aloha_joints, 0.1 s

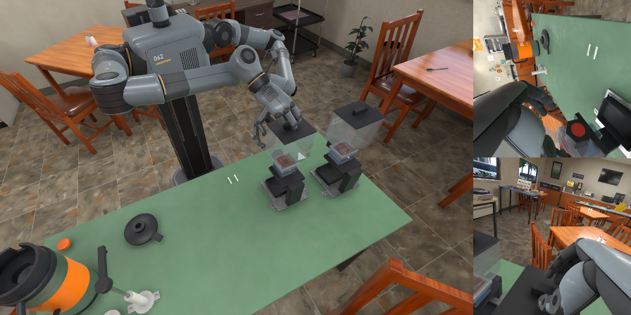R joints 94 34 -81 102 47 -70 116, 607 154 386, 19 40 -90, 98 -16 13, 26, tips 17 24 123, 25 67 125, 6 67 124, -13 42 58. L joints 3 71 -21 118 -91 29 80, 510 169 215, 82 -4 -58, 13 99 11, 71, tips 17 -3 124, 28 -90 125, 6 -90 124, -13 -40 66. Torso joints 692. Base. Camera 974 -253 840, -57 32 -76, 55 83 -7
[0.059, 1.248, -0.364, 2.061, -1.584, 0.498, 1.391, 0.74, 0.017, -0.003, 0.124, 0.028, -0.090, 0.125, 0.006, -0.090, 0.124, -0.013, -0.040, 0.066, 1.644, 0.586, -1.409, 1.777, 0.818, -1.215, 2.023, 0.28, 0.017, 0.024, 0.123, 0.025, 0.067, 0.125, 0.006, 0.067, 0.124, -0.013, 0.042, 0.058, 0.692, 0.000, 0.000, 0.000]

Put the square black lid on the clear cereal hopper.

[0.061, 1.250, -0.364, 2.064, -1.588, 0.499, 1.398, 0.74, 0.017, -0.002, 0.124, 0.027, -0.090, 0.125, 0.006, -0.090, 0.124, -0.013, -0.041, 0.066, 1.666, 0.668, -1.347, 1.844, 0.886, -1.253, 1.975, 0.43, 0.017, 0.018, 0.123, 0.026, 0.076, 0.125, 0.006, 0.076, 0.124, -0.013, 0.041, 0.063, 0.692, 0.000, 0.000, 0.000]
